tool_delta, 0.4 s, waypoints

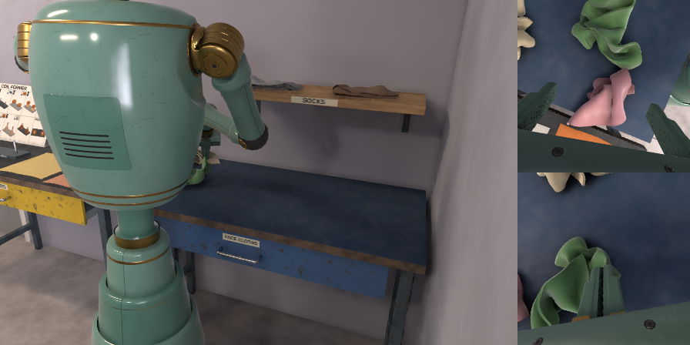R -200 504 1459, -8 90 42, 98 0 17, 3. L -419 396 1454, 38 92 -6, -18 0 -98, 110. Base. Camera 1390, 1 36 93, 100 -2 0

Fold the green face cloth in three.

R511486448509511485498 L485503494500510499501 B500500500
